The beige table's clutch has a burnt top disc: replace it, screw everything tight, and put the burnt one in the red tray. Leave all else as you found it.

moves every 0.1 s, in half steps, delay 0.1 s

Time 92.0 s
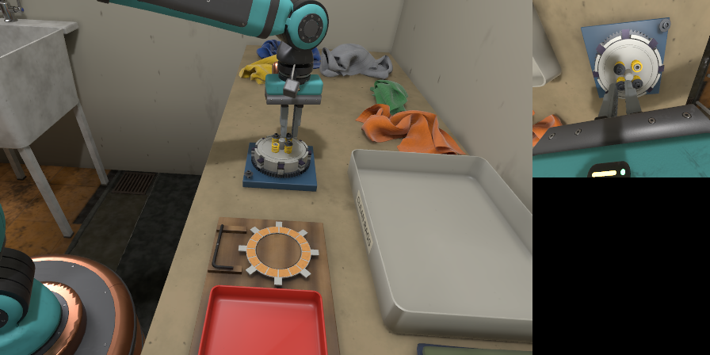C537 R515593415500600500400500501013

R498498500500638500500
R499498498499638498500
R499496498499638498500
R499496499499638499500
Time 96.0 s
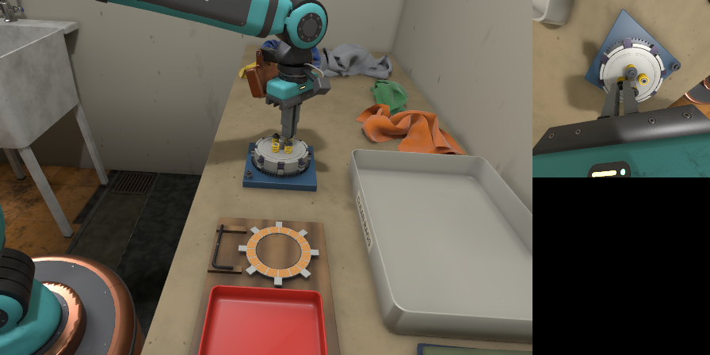C537 R515593415501600500439501421008

R499494498500362500500
R498492501500390500500
R498494500498434500500
hold
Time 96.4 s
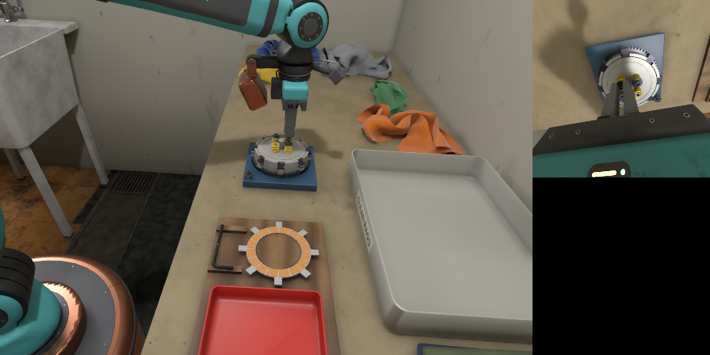C537 R515592415500600501507501400008

hold
R498498500500498500500
hold
hold
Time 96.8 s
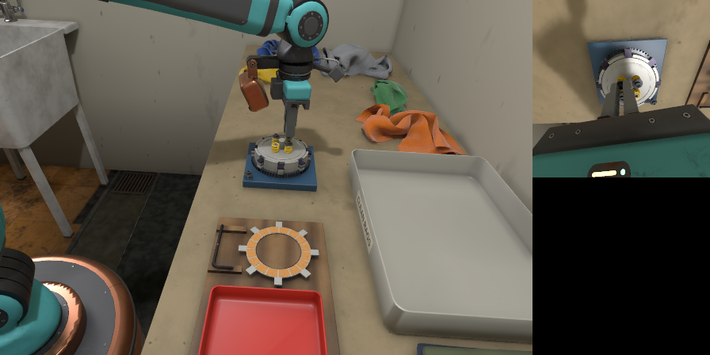C537 R515592415500600500514500401008

R504480503500540500500
R509466507500580500500
R520466518500616500500
R527480527500628500500
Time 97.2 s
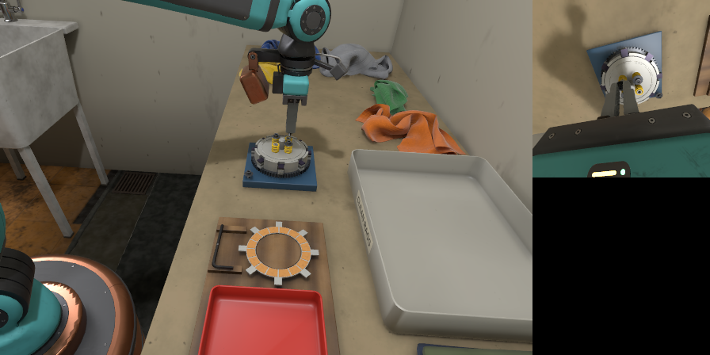C537 R516589415500600500487500401008

R534492531502632500500
R537498534502634499500
R536500534502634499500
R536500535500634500500
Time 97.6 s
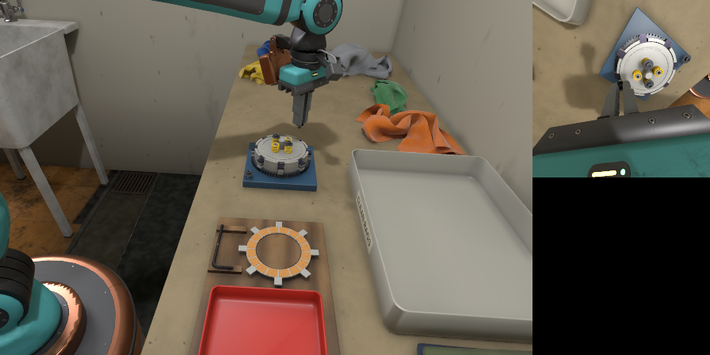C537 R522588421500600500421500438008

R535508531500634500500
R530520527500638500500
R523534520500640498500
R512544512500640498500
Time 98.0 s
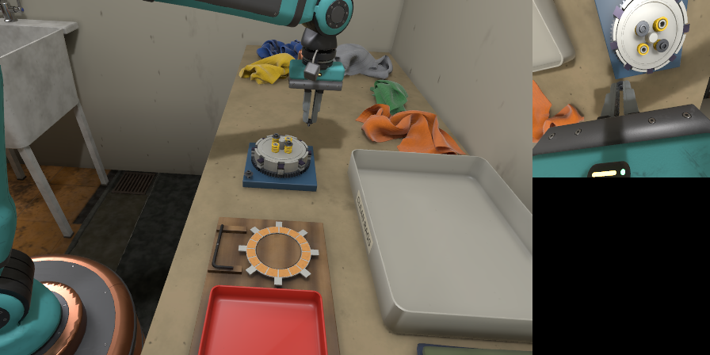C537 R528590426500600500401500513008

R503548505500638498500
R501554502500630500500
R500554500500610500500
R500550500500572500500
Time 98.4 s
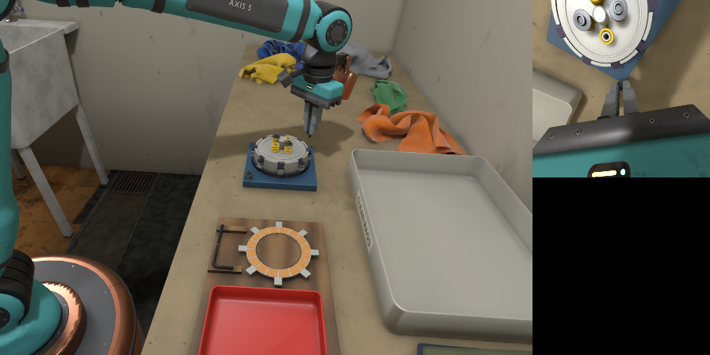C537 R529600427500600500446500584008

R497540498
R498522499
R498510499500502500510
R498500499500500500505
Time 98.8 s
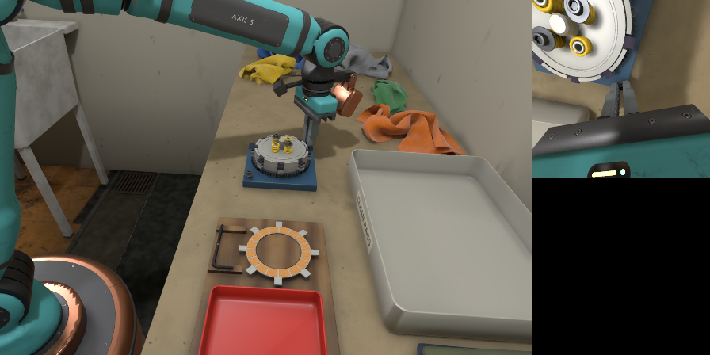C537 R529606427500600500460500591008

hold
hold
hold
hold
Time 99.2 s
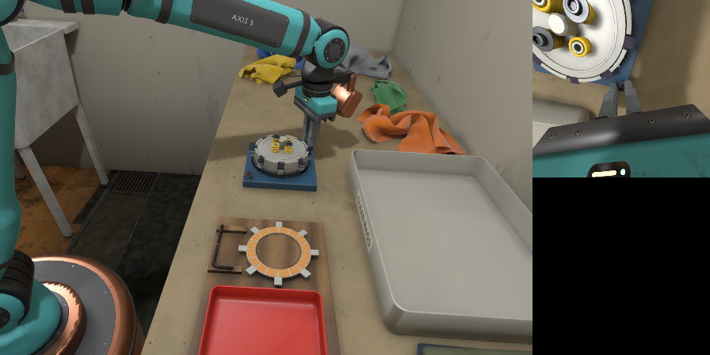C537 R529606427500600500460500591013

hold
hold
hold
hold
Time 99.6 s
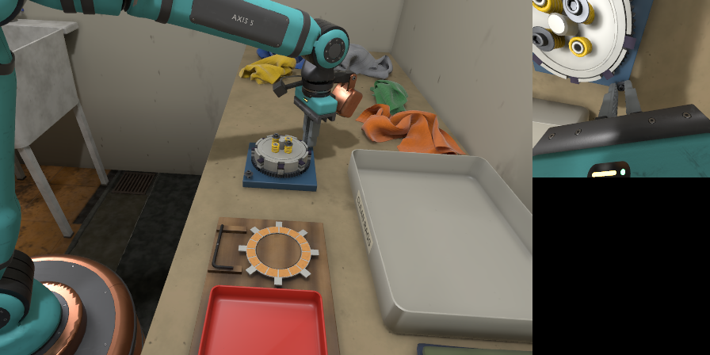C537 R529606427500600500460500591013

hold
hold
hold
hold
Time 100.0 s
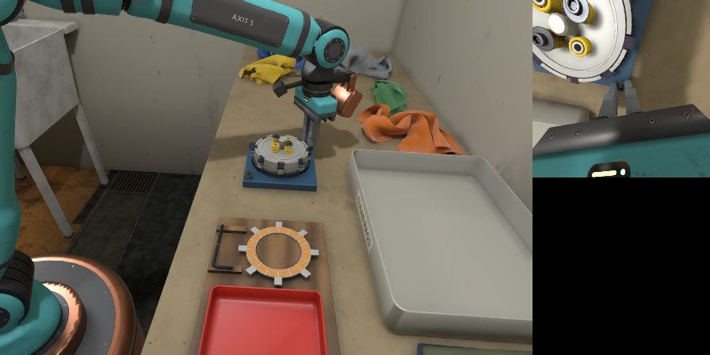C537 R529606427500600500460500591013

hold
hold
hold
R498474499500512500500
R498450499500530500500
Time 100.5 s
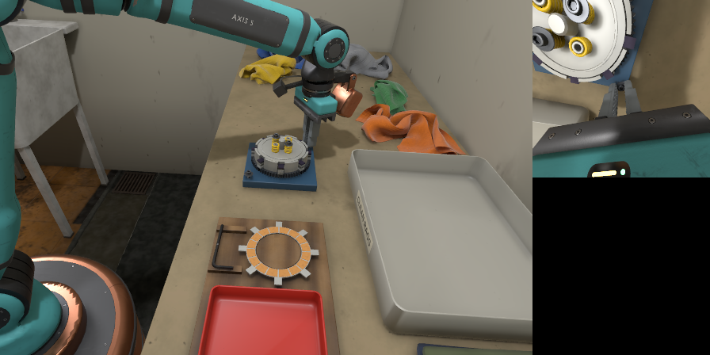C537 R529606427500600500460500591013

R498434499500568500500
R499436497500604500500
R494442492500630500500
R489448487500640500500
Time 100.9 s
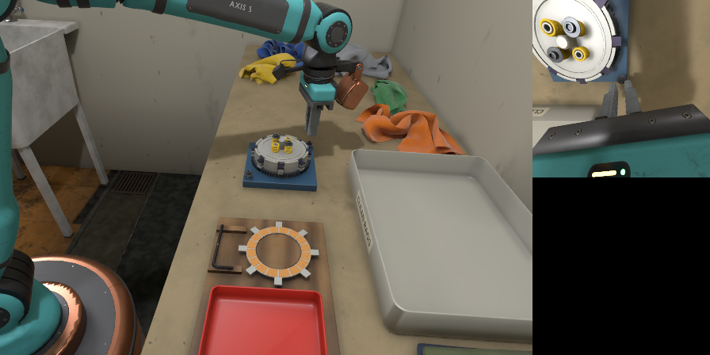C537 R529597427500600500491500600013

R479458476500642500500
R474472466498642501500
R469486458498642501500
R467494454499642501500
